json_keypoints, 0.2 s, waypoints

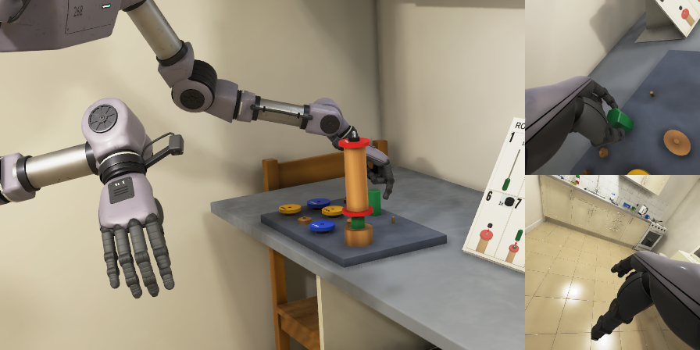R 307 -393 229, 24 -2 -97, 28 -96 9, 96, tips 15 -12 123, 26 105 124, 5 106 125, -16 106 122, -40 102 103. L 498 561 70, 0 0 -100, -95 -30 0, 22, tips 15 -21 124, 23 -72 126, 5 -44 74, -11 -40 66, -27 -37 59. Base. Camera 702 -1441 623, -22 95 -24, 97 21 -7
{"right": {"points": [278.8, -390.4, 345.1, 291.3, -337.4, 223.5, 323.5, -448.4, 233.8], "thumb": [15.0, -12.0, 123.1], "index": [25.9, 105.4, 124.4], "middle": [5.0, 106.3, 125.3], "ring": [-16.1, 106.2, 121.7], "little": [-39.7, 102.0, 103.2]}, "left": {"points": [497.6, 561.0, 189.7, 477.8, 554.2, 69.7, 517.5, 567.0, 69.7], "thumb": [15.0, -21.2, 124.5], "index": [22.7, -72.0, 125.9], "middle": [5.0, -43.7, 74.2], "ring": [-11.3, -40.1, 65.8], "little": [-27.0, -37.4, 59.4]}, "base": [0.0, 0.0, 0.000]}

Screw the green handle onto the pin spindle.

{"right": {"points": [278.5, -390.3, 345.2, 291.0, -337.2, 223.6, 323.2, -448.2, 233.8]}, "left": {"points": [497.6, 560.8, 184.7, 481.5, 555.4, 64.7, 513.8, 565.8, 64.7], "thumb": [14.9, -25.9, 124.5], "index": [21.8, -66.6, 125.9], "middle": [5.0, -43.8, 73.7], "ring": [-11.4, -40.1, 65.6], "little": [-27.3, -37.3, 58.8]}, "base": [0.0, 0.1, 0.000]}
